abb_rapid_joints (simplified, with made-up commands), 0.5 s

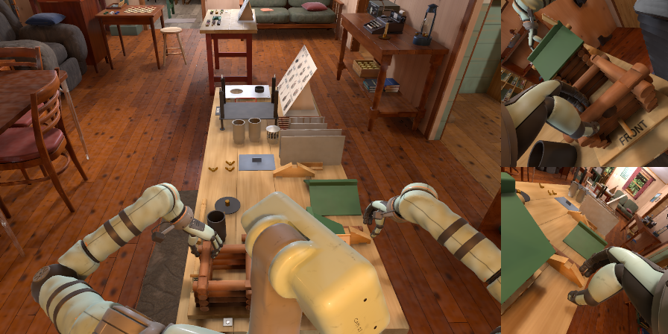R joints 79 62 -50 95 95 -76 59, 627 -167 156, -7 18 -98, 96 29 -1, 37, tips 12 14 105, 18 64 105, 3 64 105. L joints 35 69 -7 116 128 -95 -2, 449 254 114, -5 -2 -100, -29 96 -1, 30, tips 12 -18 104, 18 -60 105, 3 -61 105. Torso joints 150. Base. Camera -110 -33 836, 79 22 -58, 27 -96 0
T_ROB_R: MoveAbsJ [79.5,61.9,-49.9,95.1,95.0,-76.4,58.7], v10, fine, tool0;
T_ROB_R: g_MoveTo 37.4;
T_ROB_R: Set_thumb [12.1,14.4,104.5];
T_ROB_R: Set_index [18.1,64.3,105.1];
T_ROB_R: Set_middle [3.3,64.5,105.3];
T_ROB_L: MoveAbsJ [35.5,68.7,-7.3,116.2,128.2,-95.4,-2.5], v10, fine, tool0;
T_ROB_L: g_MoveTo 30.3;
T_ROB_L: Set_thumb [12.2,-17.6,104.2];
T_ROB_L: Set_index [18.2,-60.2,104.8];
T_ROB_L: Set_middle [3.1,-60.7,105.1];
Set_torso [150.2];
Set_base [0.0,0.0,0.0];

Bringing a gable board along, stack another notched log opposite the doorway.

T_ROB_R: MoveAbsJ [78.9,44.0,-49.1,67.9,93.2,-65.3,41.3], v300, fine, tool0;
T_ROB_R: g_MoveTo 37.2;
T_ROB_R: Set_thumb [12.3,14.4,104.5];
T_ROB_L: MoveAbsJ [52.3,71.9,-13.8,113.6,124.1,-95.0,18.6], v200, fine, tool0;
T_ROB_L: g_MoveTo 32.6;
T_ROB_L: Set_thumb [12.3,-16.7,104.2];
T_ROB_L: Set_index [18.2,-61.9,104.9];
T_ROB_L: Set_middle [3.1,-61.2,105.1];
Set_torso [151.2];
